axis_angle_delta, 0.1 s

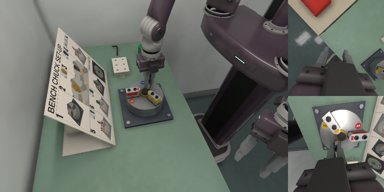R 415 -73 128, 0 1 -100, 100 -6 0, 11. L 337 348 229, 31 17 -94, 49 -87 1, 48. Base. Camera 633 372 624, -26 -58 -77, -93 37 4

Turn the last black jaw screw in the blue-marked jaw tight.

right position: 0.5 -0.2 -0.1; rotation: 0.00 0.00 -1.00 30.0; gripper: 0.0
left position: 0.0 0.0 0.0
base: 0.0 0.0 0.0
